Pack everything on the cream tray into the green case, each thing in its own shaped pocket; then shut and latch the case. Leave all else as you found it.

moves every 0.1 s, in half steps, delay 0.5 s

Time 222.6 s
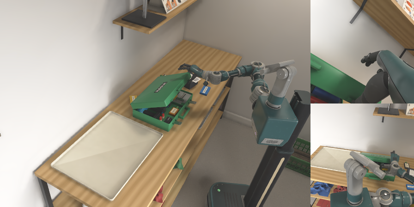C539 R573766655434566535442425532096t516484622i524601625m507600625r490540566l479539559e697747661

R511552494t500507502e478490506
R511540494t500507502e479490504
R512530492500500500500e483492503
R514518491e496494501
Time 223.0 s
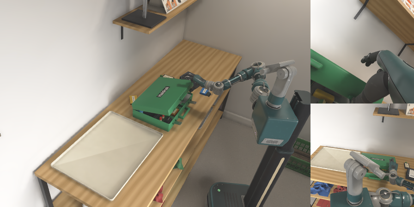C539 R579782652433565536443424531096t515489623i524601625m507600625r490540566l479539559e699748660

R519510488e502492500
R518504489t500502500
R514500491
R510500492t500497499
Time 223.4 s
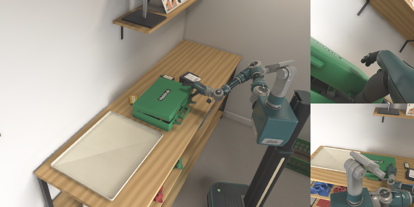C539 R582794650432564536444423530092t515493625i524601625m507600625r490540566l479539559e695746661

Rt500495499
hold
hold
hold
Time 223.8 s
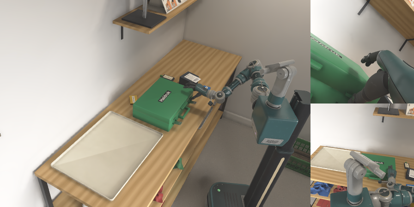C539 R585796649432564536444423530088t515498626i524601625m507600625r490540566l479539559e694745661

hold
hold
R500500498
hold
hold
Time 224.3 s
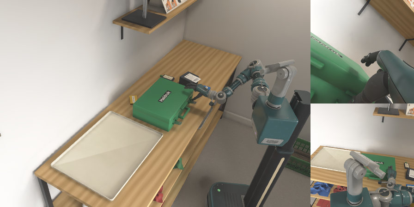C539 R586797648432564536444423530092t515493625i524601625m507600625r490540566l479539559e695745661

hold
R516496491501500504500
R532492482505500507500
R551496472506500511500e517492497
R556504467508500512500e500486502
R542524474506500509500e472490507
R519540488e451500510
R496544499
R485534505
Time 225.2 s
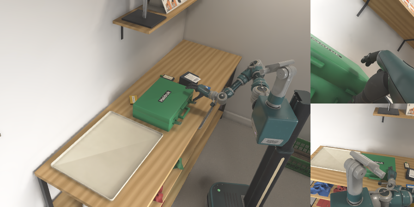C539 R589796647431562537445422529092t515493625i524601625m507600625r490540566l479539559e696745661

R480512508500500500500
R480492510
R482472509
R484460507
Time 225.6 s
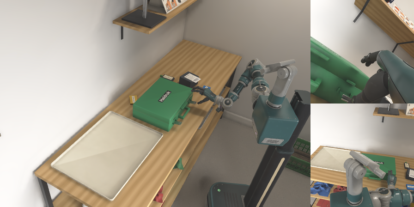C539 R597800642427556539451417526092t515493625i524601625m507600625r490540566l479539559e692743662

R482456507
R480460510
R477470512
R480476508
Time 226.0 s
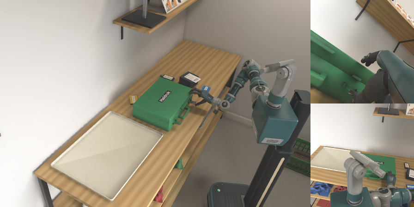C539 R593803644427556539451417526092t515493625i524601625m507600625r490540566l479539559e687744663

R493482503
R507486497
R514490493
R514494491
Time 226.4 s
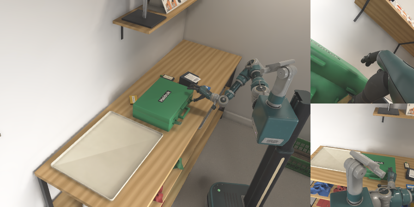C539 R589796646427556539451417527093t515493624i524601625m507600625r490540566l479539559e692743662

R508496491
R503498496
hold
hold
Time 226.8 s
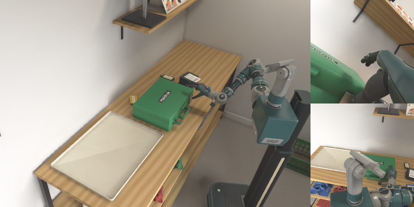C539 R587792647427556539451417526092t515493624i524601625m507600625r490540566l479539559e694742662

R495500483500498500500
R489500463500496500500
R476502430500492500500
R467504403500488500500
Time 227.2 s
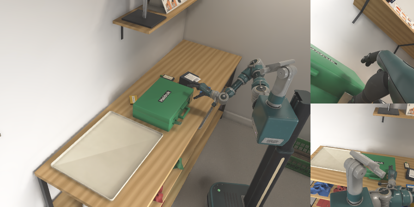C539 R589791646427556539451417526092t515493624i524601625m507600625r490540566l479539559e695742661

R459504383500486500500e392534507
R456504377500486500500e382542496
R456504375500486500500e374544486
R458506375500484500500e373540474
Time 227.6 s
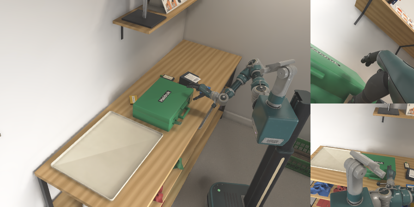C539 R588791642426556538450417526092t515493624i524601625m507600625r490540566l479539559e693743662

R458504377502484502500
R459506379500486500500
R466514395500488500500
R474524419500490500500e425530456
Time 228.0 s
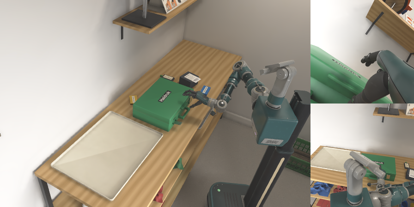C539 R579792618423556530448417521092t515493625i524601625m507600625r490540566l479539559e671749663

R485538454e457522473
R490544480500496500500e479520481
R488542498
R483528503
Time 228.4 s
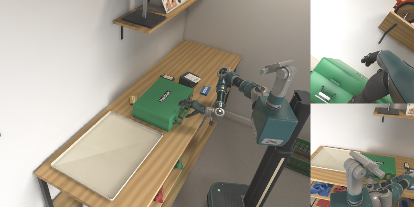C539 R570794593420556522446417515092t515493625i524601625m507600625r490540566l479539559e645758655

R479508504
R477488503
R481470504
R484460507
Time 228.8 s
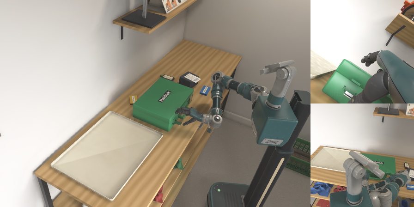C539 R566802584419556519446417513092t515493625i524601625m507600625r490540566l479539559e633764648

R484458509e506470511
R480460510
R480468510
R482478509
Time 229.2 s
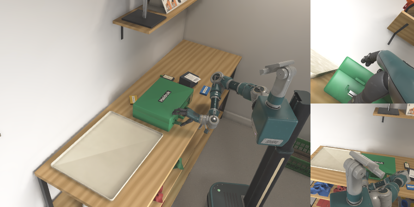C539 R561803586419556519446417513093t515493624i524601625m507600625r490540566l479539559e633765648

R493484503
R507486495
R514490491
R514494491
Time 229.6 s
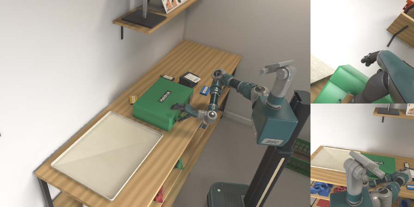C539 R557795588419556519446417513093t515493624i524601625m507600625r490540566l479539559e634759649

R509496494
hold
hold
hold
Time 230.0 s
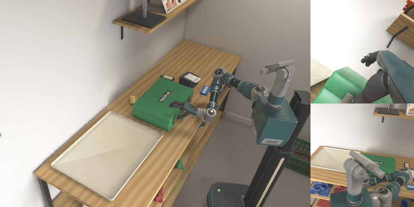C539 R556792588419556519445417513093t515493624i524601625m507600625r490540566l479539559e635758650

R502484492
R503464484
R504432472e485474495
R501408464e475462491
R501392457e469458483
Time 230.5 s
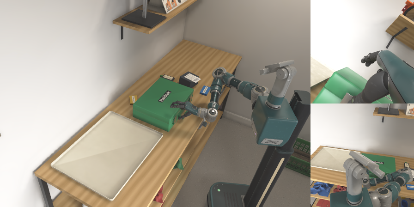C539 R558791588419556519446417513093t515493624i524601625m507600625r490540566l479539559e635758650

R500396459e469460481
R501420467
R500448478
R502474488
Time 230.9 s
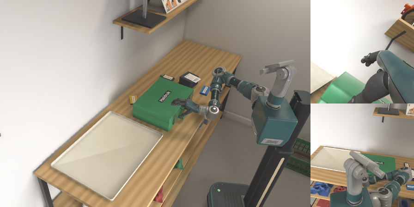C539 R558781584419556519446417513093t515493624i524601625m507600625r490540566l479539559e633756650

hold
hold
hold
hold
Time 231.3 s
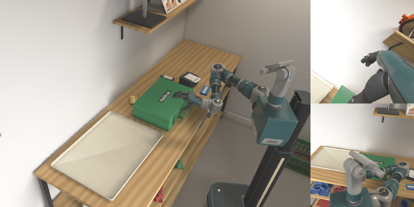C539 R557763577419556519445417513093t515493624i524601625m507600625r490540566l479539559e626747646

hold
hold
hold
hold
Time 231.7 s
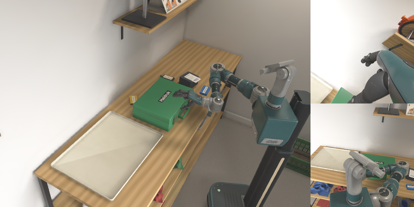C539 R558761576419556519445417513093t515493624i524601625m507600625r490540566l479539559e625746646

hold
hold
hold
hold
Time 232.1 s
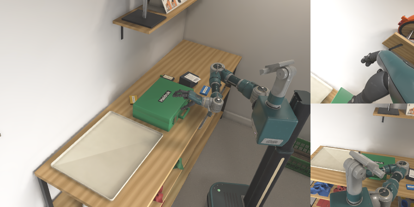C539 R558761576419556519446417513093t515493624i524601625m507600625r490540566l479539559e625746646

hold
hold
hold
hold
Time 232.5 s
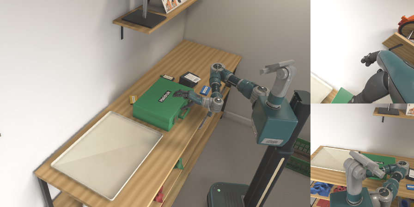C539 R558761576419556519446417513093t515493624i524601625m507600625r490540566l479539559e625746646

done
